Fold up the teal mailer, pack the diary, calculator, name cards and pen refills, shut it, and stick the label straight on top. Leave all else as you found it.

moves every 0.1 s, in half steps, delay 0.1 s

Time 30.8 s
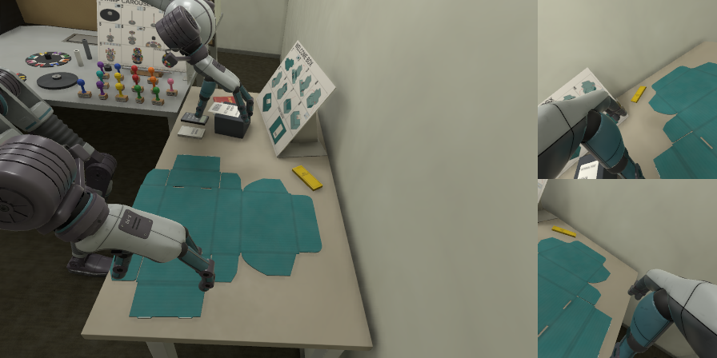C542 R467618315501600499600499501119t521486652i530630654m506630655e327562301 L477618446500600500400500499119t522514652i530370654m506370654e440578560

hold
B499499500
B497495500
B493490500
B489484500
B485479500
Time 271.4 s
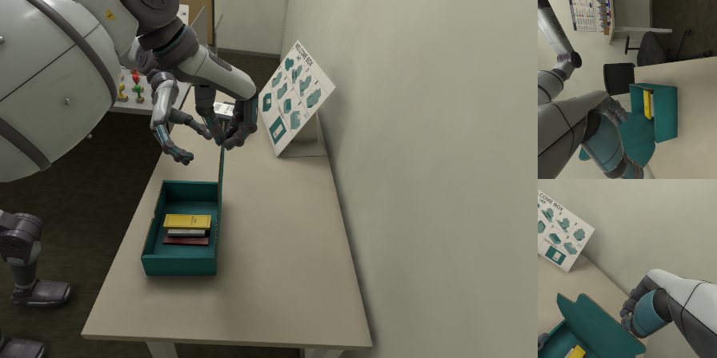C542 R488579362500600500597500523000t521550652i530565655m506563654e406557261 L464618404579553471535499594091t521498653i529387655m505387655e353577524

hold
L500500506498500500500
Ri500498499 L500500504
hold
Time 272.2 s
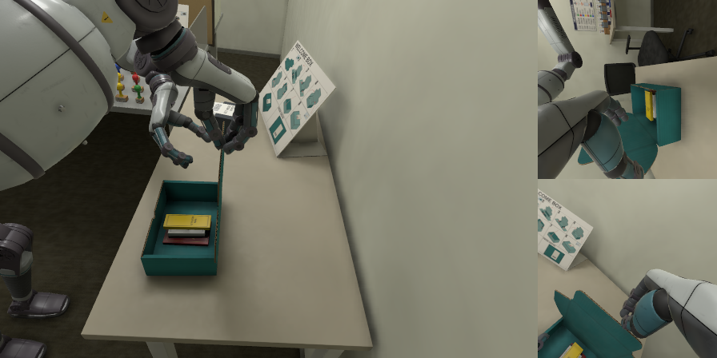C542 R488579360500600500597500523000t521550652i530565654m506563654e406557258 L464618402579553470535500594091t521498653i529387655m505387655e353577521

hold
hold
Ri500497499
Re500522510
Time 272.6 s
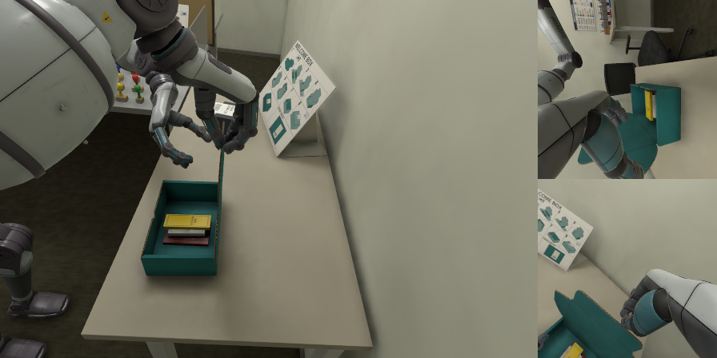C542 R488579360500600500597500523000t521551653i529565654m506563654e406557258 L464619402579553470535500594091t521498653i529387655m505387655e353577521

Rt501502499i500497499e499552522
Re497570534
Re496570540
R500500502e496568544
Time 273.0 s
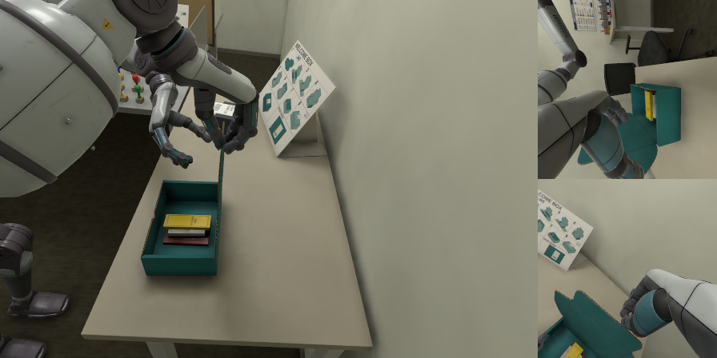C542 R488579360500600501597500523000t521550653i530565654m506563654e405566262 L464618402579553470535500594091t521498653i529387655m505387655e353577521

Re496568548
Re496566550
Ri500498499e494562554
Re494558554
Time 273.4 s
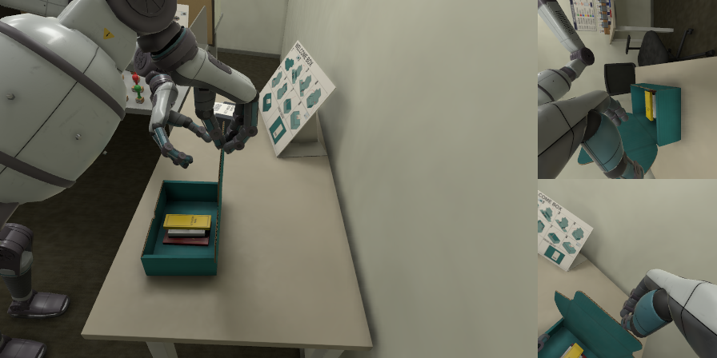C542 R488579360500600501597500523000t521550653i530565654m506563654e404580271 L464619402579553470535500594091t521498653i529387655m505387655e353577521

hold
Ri500498500
hold
hold
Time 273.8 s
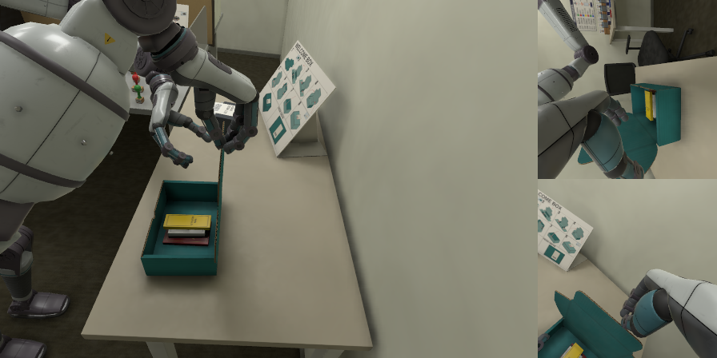C542 R488579360500600500597500523000t521550653i530565655m506563654e403587278 L464618402579553470535500594091t521498653i529387655m505387655e353577521

hold
R492512500
R484522501
R478528501
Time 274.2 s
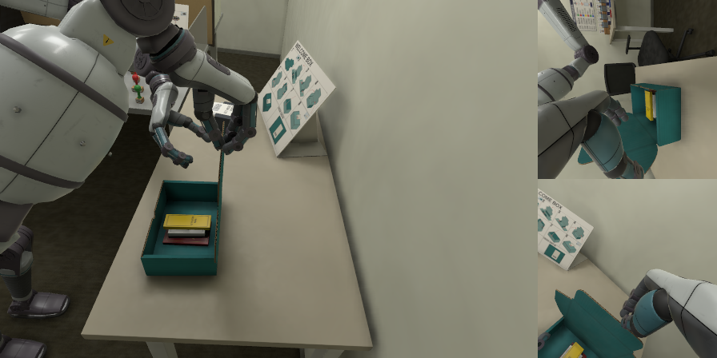C542 R487580360500600500597500523000t521550653i530565655m506563654e403587278 L464619402579553470535500594091t521498653i529387655m505387655e353577521

R476526499502500496500
R466522497502500490500
R456528498503500484500
R452536496503500482500
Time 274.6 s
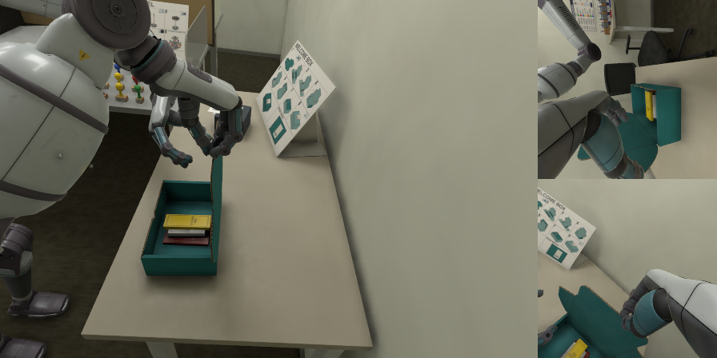C542 R481583360506600501597494523000t521550653i530564654m506561652e399592274 L464618402579553470535500594091t521498653i529387655m505387655e353577521

R454546496505500480500
R460558496503500480500t501503499
R466568497503500482500
R474568497503500482500
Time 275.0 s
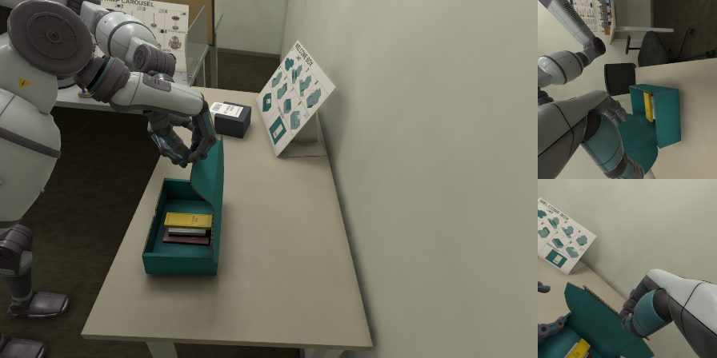C542 R472589359521598505595478522000t521549653i530563654m506560652e388601267 L463618402579553470535500594091t521498653i529387655m505387655e353577521

R478556497505500482500
R484552499503500486500
R492554498502500492500t500502499
R504556500500500496500
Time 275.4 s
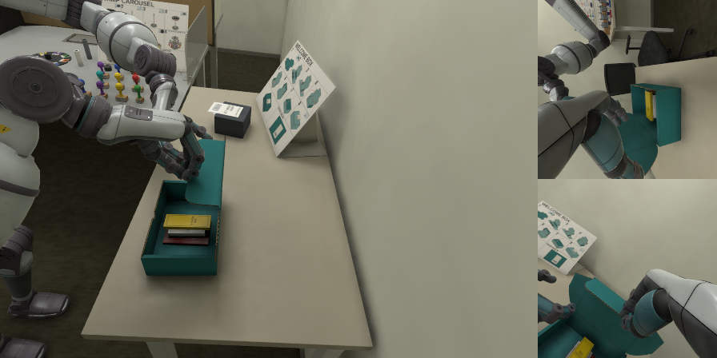C542 R468599359532594508592467521000t521550653i530564655m506561653e376610261 L464618402579553470535500594091t521498653i529387655m505387655e353577521

R514556501
R524552501
R524542501
R502506500
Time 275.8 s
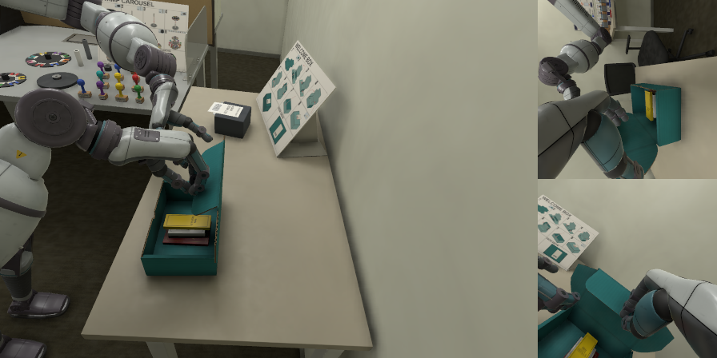C542 R471609359533594508592466522000t520549652i530564655m506563654e371614261 L464618402579553470535500594091t521498653i529387655m505387655e353577521

R480468499
R476438499e516480493
R488432498500500502500e532472499
R506428500498500512500e559458514
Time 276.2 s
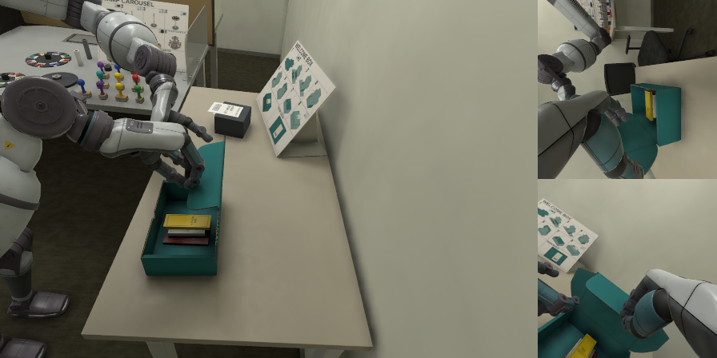C542 R468602359534594508591466521000t520549652i530564655m506562653e372613261 L464618402580553470535500594091t521498653i529387655m505387655e353577521

R518434501495500522500t501503499
R516452503497500518500
hold
R498500500t501503500
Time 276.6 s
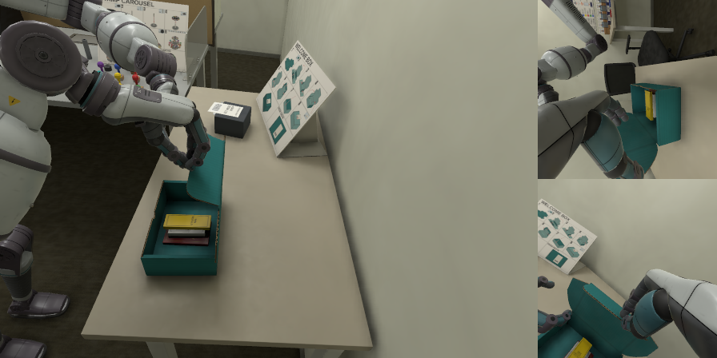C542 R470591359523597506595476522000t520550652i530564655m506563654e383605264 L464619403579553470535500594091t521498653i529387655m505387655e353577521

hold
hold
hold
Ri500498499
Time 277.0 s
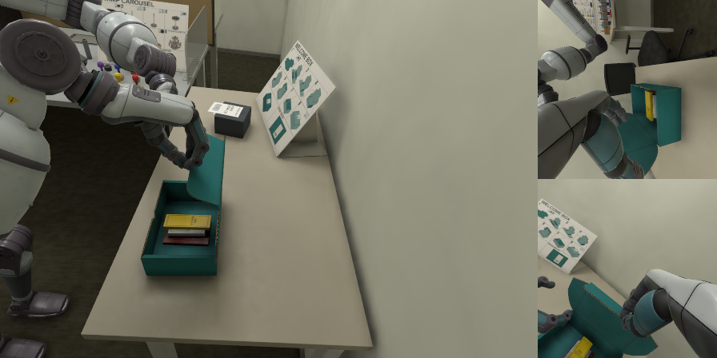C542 R470591359523597506595476522000t520550653i530565655m506563654e384605265 L464618402579553470535500594091t521498653i529387655m505387655e353577521

R502500500
hold
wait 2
R473490477486478501500
R444480454474458499500t501501499i500499499m500501500
